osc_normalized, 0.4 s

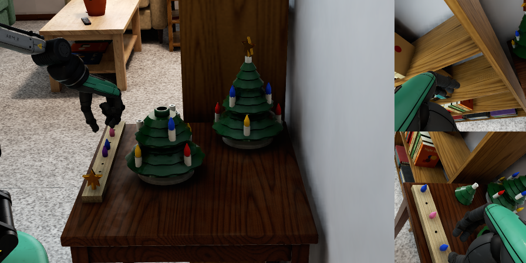R 383 -332 84, 1 0 -100, 94 33 1, 23, tips 15 28 125, 24 66 125, 6 66 125, -10 40 66, -22 39 60. L 490 -84 323, 0 0 -100, -100 0 0, 96, tips 15 12 123, 21 -106 124, 4 -106 125, -13 -107 122, -28 -104 102. Camera 169 -1526 605, 31 85 -42, 93 -36 -3

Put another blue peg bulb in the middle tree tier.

[-0.003, 0.007, -0.043, 0.002, -0.005, 0.010, 0.52, 0.000, 0.000, 0.000, 0.000, 0.000, 0.000, 0.000, 0.000, 0.000, 0.000, 0.000, 0.000, 0.000, 0.000, 0.000, 0.000, 0.000, 0.000, 0.000, 0.000, 0.000, -1.00, 0.000, 0.000, 0.000, 0.000, 0.000, 0.000, 0.000, 0.000, 0.000, 0.000, 0.000, 0.000, 0.000, 0.000, 0.000]
